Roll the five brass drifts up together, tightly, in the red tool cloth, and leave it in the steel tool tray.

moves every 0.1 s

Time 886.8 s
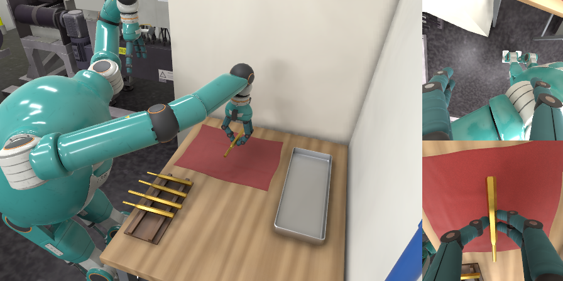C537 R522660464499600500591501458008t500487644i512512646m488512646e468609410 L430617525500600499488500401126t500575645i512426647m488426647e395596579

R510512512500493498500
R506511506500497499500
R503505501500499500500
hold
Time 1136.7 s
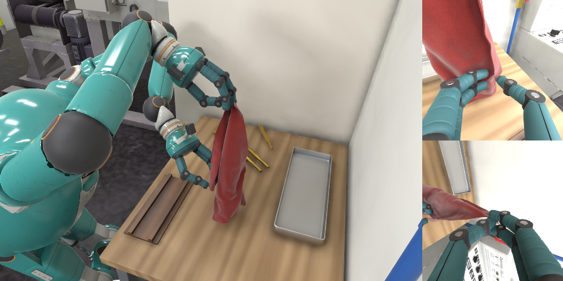C537 R508583393579553468549415480000t500498644i512502647m488494643e450570339 L499636390560547435427500432012t500515645i512485646m488485646e461585498

Lt500495500i500504500m500504500
Lt500495500i500504500m500504500
Lt500495500i500504500m500504500
Lt500495500i500504500m500504500
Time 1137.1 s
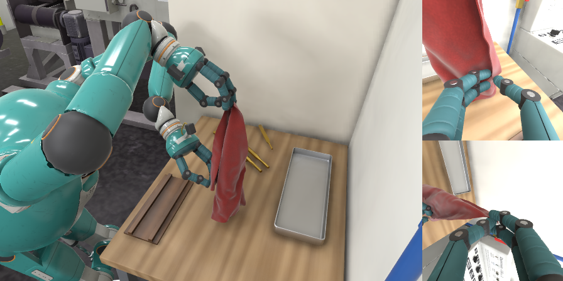C537 R508583393579553468549415480000t500498644i512502647m488494643e450570339 L499636390560547435427500432002t500509645i512490646m488490646e461585498

Lt500495500i500505500m500505500
Lt500495500i500505500m500505500
Lt500495500i500505500m500505500
Li500505500m500505500
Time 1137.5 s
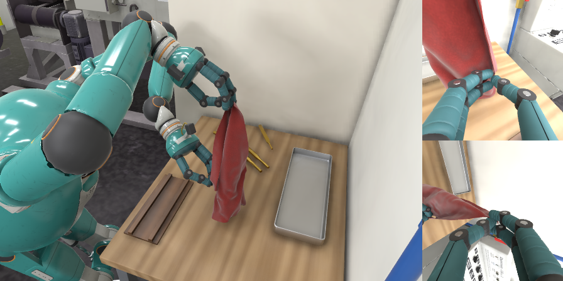C537 R508583393579553468549415480000t500498644i512502647m488494643e450570339 L499636390560547435427500432000t500505646i512493647m488494647e461585498

Li500507499m500505500
Lt500496498i500504498m500502499
Lt500486493i500512495m500510496
Lt500477486i500518490m500516491
